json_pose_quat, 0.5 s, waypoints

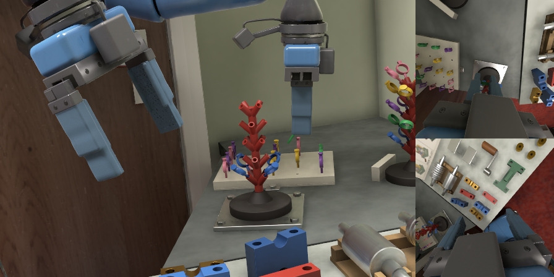R 434 -206 212, 34 1 -94, -46 -87 -18, 94. L 617 137 133, -8 1 -100, -12 -99 0, 22. Base. Camera 548 -781 350, -8 97 -24, 99 5 -11
{"right": {"position": [0.434, -0.206, 0.212], "rotation": [0.051, -0.952, 0.253, -0.166], "gripper": 0.094}, "left": {"position": [0.617, 0.137, 0.133], "rotation": [0.002, -0.997, 0.060, 0.041], "gripper": 0.022}, "base": [0.000, 0.000, 0.000]}

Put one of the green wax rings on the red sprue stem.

{"right": {"position": [0.433, -0.205, 0.213]}, "left": {"position": [0.595, 0.116, 0.124], "rotation": [0.006, -0.992, 0.060, 0.112], "gripper": 0.021}}
